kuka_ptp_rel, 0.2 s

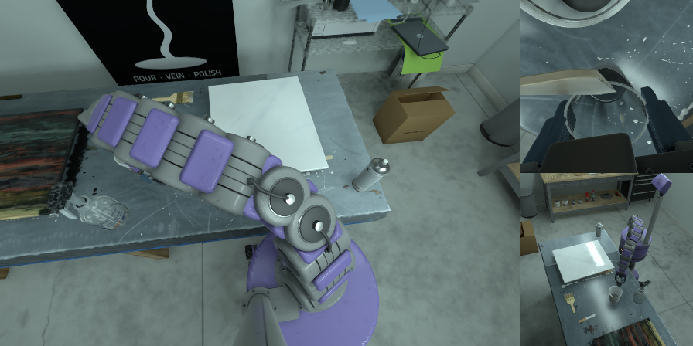R joints -30 17 -16 16 23 20 -2, 424 451 125, 1 1 -100, 72 -69 0, 74. Torso joints 178. Base. Camera 35 138 806, 44 -6 -90, -14 -99 0

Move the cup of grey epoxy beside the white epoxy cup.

PTP_REL {A1 0.02, A2 0.66, A3 -0.29, A4 0.16, A5 -0.09, A6 -0.88, A7 0.03}
GRIP(72.6)
